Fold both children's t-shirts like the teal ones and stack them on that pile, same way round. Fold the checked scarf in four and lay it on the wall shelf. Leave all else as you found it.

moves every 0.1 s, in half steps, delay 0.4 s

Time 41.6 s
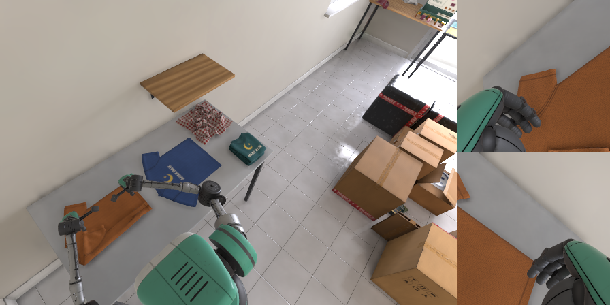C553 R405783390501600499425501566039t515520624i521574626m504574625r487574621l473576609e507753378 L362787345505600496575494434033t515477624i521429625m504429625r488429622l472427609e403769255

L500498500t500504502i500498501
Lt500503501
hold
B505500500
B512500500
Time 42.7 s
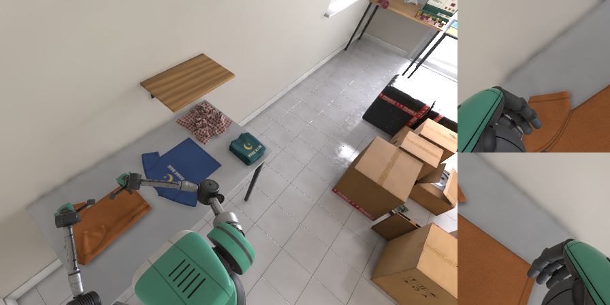C553 R402783393500600499425501566039t515520624i521574626m504574625r487574621l473576609e503753381 L353786355500600500575500434029t515475625i521432626m504431625r488431622l472429609e400766263

hold
hold
hold
hold
hold
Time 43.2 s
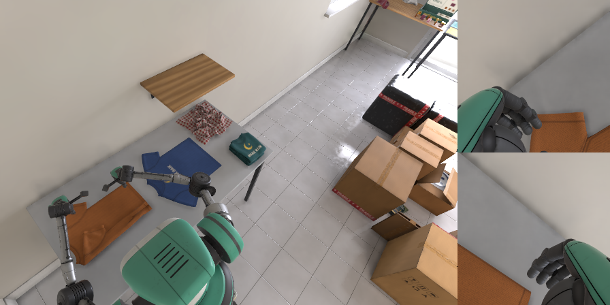C553 R392784402501600499425501566039t515520624i521574626m504574625r487574621l473576609e495753389 L344788363501600500575499434029t515475625i521432626m504431625r488431622l472429609e391766271

hold
hold
hold
R500506503t500501500i500499500m500499500r500499500 L491502511
R497516508t500503500i500497500m500497500r500497500l500498500 L479506521
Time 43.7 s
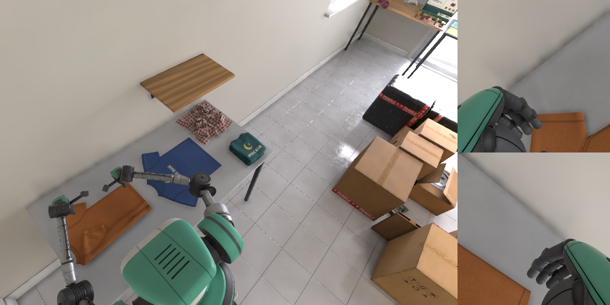C553 R393783401501600499425501566039t515520624i521574626m504574625r487574621l473576609e495753389 L344787363500600500575500434029t515475625i521432626m504431625r488431622l472429609e392766271

R497528511t501506499i500496499m500498499l500497500 L473514530
R497536511501500501500t500502500i500497500m500498500l500499500 L470522529
R497542508t500504500i500498500m500499500r500498500l500497500 L476530524
R498544507t501509498i500495499m500497499r500498500 L485534516
R498538504t500501500i500499500m500499500 L491534508501498501500
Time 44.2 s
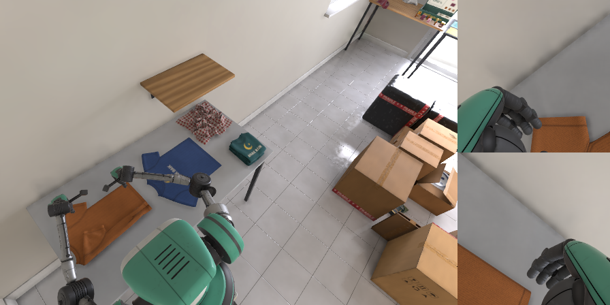C553 R392786402501600499425501566036t515521624i521572626m504572625r488573621l472575609e495754388 L341788366500600500575500434029t515475625i521432626m504431625r488431622l472429609e392762275

R499530501t500506499i500496500m500497500 L497526503
R500516500t499496501i500502501m500499501 L499516499
Ri500501500
hold
hold
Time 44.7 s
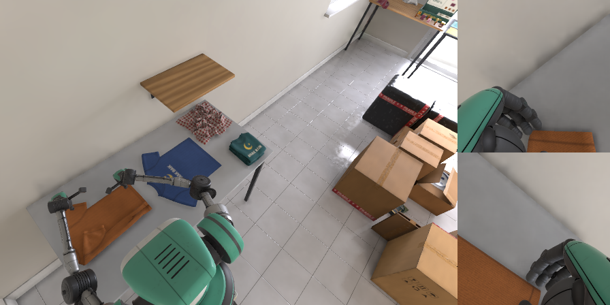C553 R392797404500600500425500566026t516528623i521568625m504570625r488570621l472572609e495758387 L337797371500600500575500434029t515475625i521432626m504431625r488431622l472429609e394761280

L500500500
R500504500 L500504500
R500508500 L500508500
R501512499 L501510499
R501510499 L501510499
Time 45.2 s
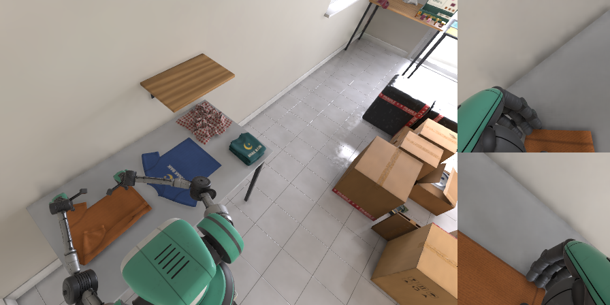C553 R392798404500600500425500566028t515526624i521569625m504569626r488570621l472572609e495758387 L336798371500600500575500434029t515475625i521432626m504431625r488431622l472429609e394761280

R500508500 L500508500
R500508500t500499500 L500506500
L500506500
R500508500 L500508500
Rt501499501 Lm500500501
